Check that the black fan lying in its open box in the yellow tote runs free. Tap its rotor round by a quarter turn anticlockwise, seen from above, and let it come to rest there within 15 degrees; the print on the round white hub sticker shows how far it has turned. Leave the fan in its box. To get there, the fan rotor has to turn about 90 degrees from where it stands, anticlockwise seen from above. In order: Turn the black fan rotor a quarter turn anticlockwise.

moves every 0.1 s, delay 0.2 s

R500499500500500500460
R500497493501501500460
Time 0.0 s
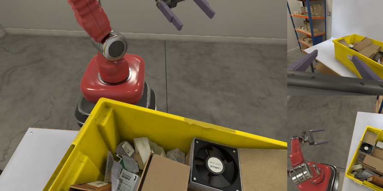C549 R546563386548529417413507451128

R499495482503503501460
R498493468505505501500
R497492457506506501460
R496491451506506502460
R496492451507507502460
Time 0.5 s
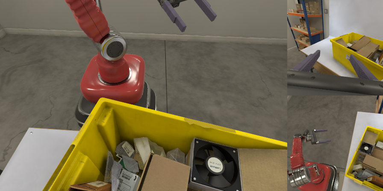C549 R546562377544534417411508456105

R497493452507507502460
R497495451507507502460
R496496451506506502460
R497499450507507501460
R497501449507507501460
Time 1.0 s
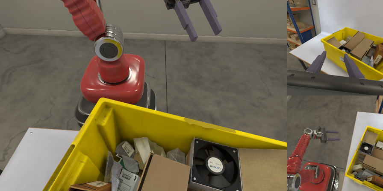C549 R545559353532546417406509468060

R497504447507508502460
R496507445507508503462
R497511443508508503500
R497516443508508502500
R497521445508508502500
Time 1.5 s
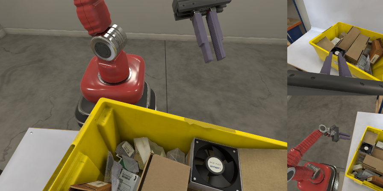C549 R544562327520558421402509482015

R497526448508508502500
R497530450508509503500
R497535454508509503500
R497541457508508502500
R497545462508508502500
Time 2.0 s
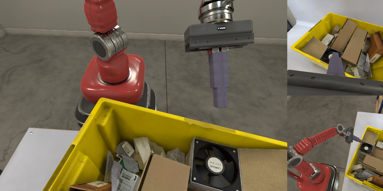C549 R543574300506570429400506498000

R498546468508508502500
R499542475507507502500
R498534482506506501500
R498526488504504501500
R499517493502503501500
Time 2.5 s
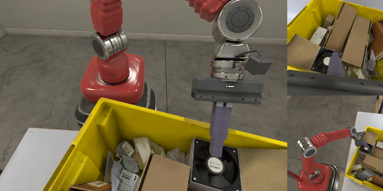C549 R543596284494579439401501512000

R500508497
R500501499500500500500
hold
hold
hold
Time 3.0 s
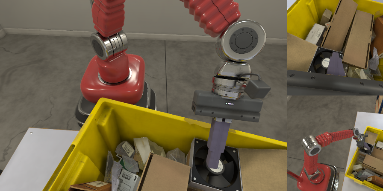C549 R542602281491581442401500515000

hold
hold
R500498501
hold
hold
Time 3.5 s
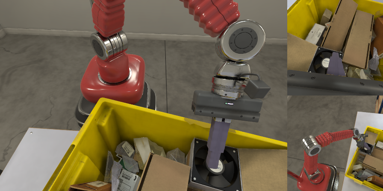C549 R542602281491581442401500515000

hold
R497508501
R495518503
R494526503501500500500
R496525502
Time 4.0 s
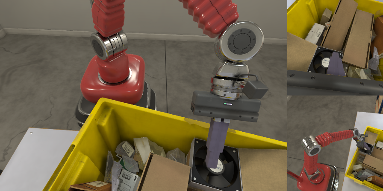C549 R542604282491581442401500515000

R498521501
R500514500
R500509500
R500505499
R500501497
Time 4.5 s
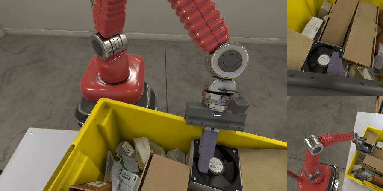C549 R540615282491581442401500515000

R501499495
R502499493
R503499491
R505499490
R506499490
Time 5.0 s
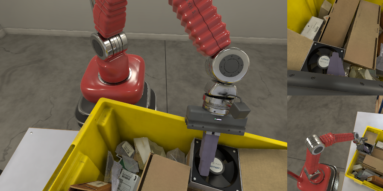C549 R541616280491581442401500515000

R508499491
R509498492
R510499494
R510499495
R510499496
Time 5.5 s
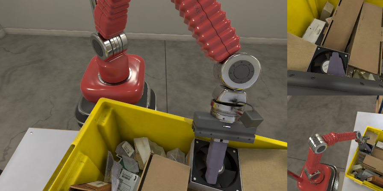C549 R545616276491581442401500515000

R510499496
R511499498
R511499499
R510498501
R508499501
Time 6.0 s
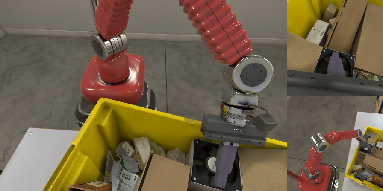C549 R550616274491581442401500515000

R506499501
R504498500
R502495500
R500491500
R500484501
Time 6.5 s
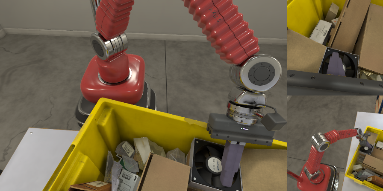C549 R554616275491581442401500515000

R499479501
R500483500
hold
R500498500
hold
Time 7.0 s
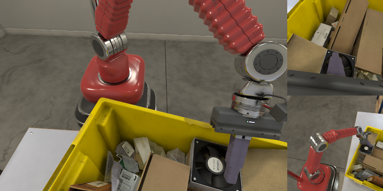C549 R554609275491581442401500515000

hold
R499492501499500500540
R499483504499500500540
R498471509499500500540
R498466513499500500540
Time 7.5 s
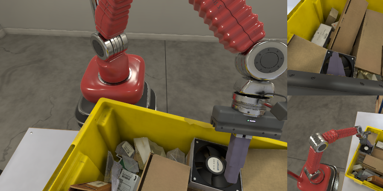C549 R554607275491581442401500515000

R498463517498500500540
R499465521498500501540
R499467524498500501540
R500469527498500500540
R500472530498500500540
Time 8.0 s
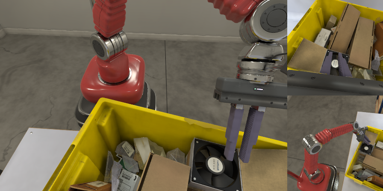C549 R553591283491579439401500514025

R501475531499500500540
R501479529499501501540
R500483525499501501540
R500489519499500500540
R500492514500500500540
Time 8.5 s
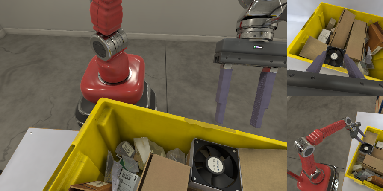C549 R553578298491577437401500515070

R500496507500500500540
R501497503500500500535
R500499500
hold
hold
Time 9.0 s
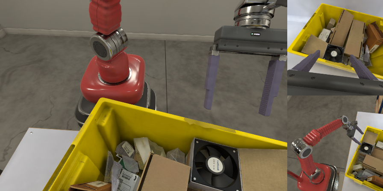C549 R553576302491576436401500515115

hold
hold
hold
hold
hold
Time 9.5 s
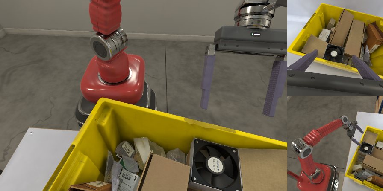C549 R553576302491576436401500515128

hold
hold
hold
hold
hold
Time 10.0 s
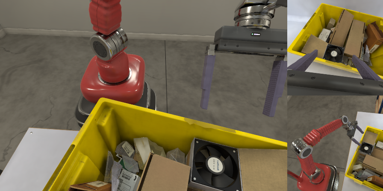C549 R553576302491576436401500515128

hold
hold
hold
hold
hold
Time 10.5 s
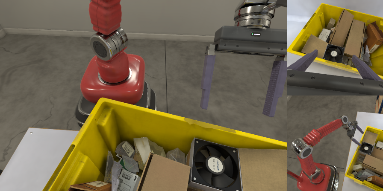C549 R553576302491576436401500515128

done
